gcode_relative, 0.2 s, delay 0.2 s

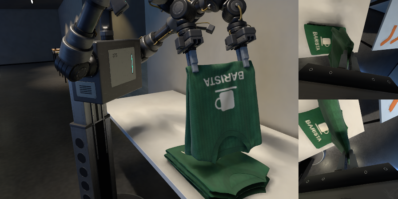R 533 -162 433, 27 -26 -93, 66 -65 38, 9. L 677 -10 434, 27 -26 -93, 67 -64 38, 8. Base. Camera 765 -910 555, -46 84 -28, 88 47 -4

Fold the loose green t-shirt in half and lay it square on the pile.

T1 G91 G1 X6.6 Y-4.6 Z0.5 A-0.9 B-0.5 C0.6 S4.6
T2 G91 G1 X6.4 Y-5.0 Z-0.6 A-0.5 B-0.9 C0.2 S4.1
